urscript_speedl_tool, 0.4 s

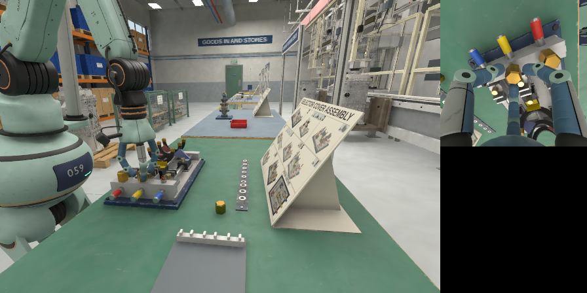R -218 230 520, 0 100 0, -47 0 88, 33, tips 0 -24 146, 21 12 146, -21 13 146. Base. Camera 1120, 0 29 96, 100 2 0

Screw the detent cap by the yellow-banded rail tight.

speedl(in_tool([0.000, 0.000, 0.000, 0.00, 0.00, 0.08]), a=5)
rq_move(206)
set_thumb([0.000, 0.010, 0.000])
set_index([-0.008, -0.005, 0.000])
set_middle([0.008, -0.005, 0.000])
set_base([0.000, 0.000, 0.000])
